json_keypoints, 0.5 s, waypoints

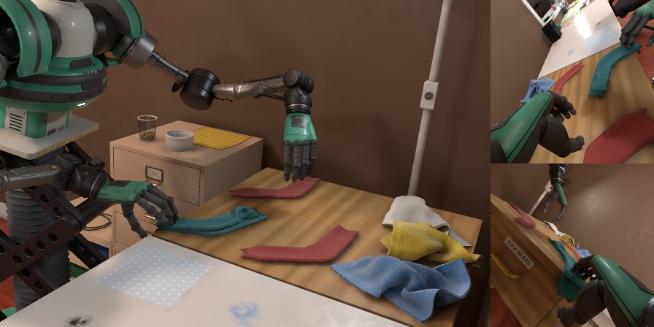R 343 -101 175, 55 7 -83, 82 11 56, 67, tips 15 6 124, 21 88 125, 4 88 125, -12 88 122, -28 89 109. L 586 113 263, 1 0 -100, -25 97 0, 42, tips 15 -18 124, 21 -75 125, 4 -75 126, -13 -76 122, -27 -78 109. Base. Camera 748 -1023 670, -22 92 -33, 97 25 7
{"right": {"points": [276.6, -109.5, 274.6, 307.0, -105.9, 150.6, 378.9, -96.4, 199.3], "thumb": [15.1, 5.8, 124.3], "index": [21.2, 87.9, 125.3], "middle": [4.0, 88.3, 125.1], "ring": [-12.3, 88.4, 121.8], "little": [-27.8, 89.2, 109.2]}, "left": {"points": [585.1, 112.0, 382.7, 578.3, 142.5, 262.8, 593.5, 82.5, 262.6], "thumb": [15.2, -18.4, 124.3], "index": [21.1, -75.2, 125.4], "middle": [3.7, -75.4, 125.6], "ring": [-12.8, -75.7, 121.7], "little": [-27.3, -77.6, 109.3]}, "base": [0.0, 0.0, 0.000]}

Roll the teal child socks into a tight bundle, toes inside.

{"right": {"points": [274.3, -110.3, 265.3, 315.4, -105.4, 144.4, 382.8, -96.3, 199.4], "thumb": [15.0, 6.5, 124.3], "index": [21.2, 87.3, 125.3], "middle": [4.0, 88.7, 125.1], "ring": [-12.4, 87.2, 121.8], "little": [-27.0, 88.8, 109.5]}, "left": {"points": [585.2, 112.0, 382.6, 578.4, 142.5, 262.7, 593.6, 82.5, 262.6], "thumb": [15.5, -18.4, 124.3], "index": [21.1, -75.8, 125.4], "middle": [3.8, -75.5, 125.5], "ring": [-12.8, -76.4, 121.7], "little": [-27.3, -78.3, 109.3]}, "base": [-0.1, 0.0, 0.000]}
